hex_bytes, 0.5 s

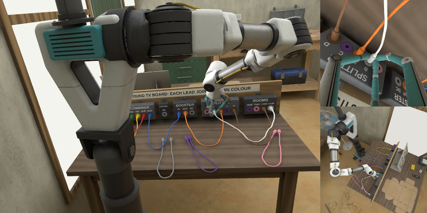R 222 552 1124, 3 89 45, -100 4 -3, 8, tips 0 -15 198, 7 7 197, 0 6 195. Base. Camera 616, -5 40 92, 99 11 0

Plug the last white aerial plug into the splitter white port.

8648017F081680480FD8A80080E7FC80080080080D7FE7FA800800800
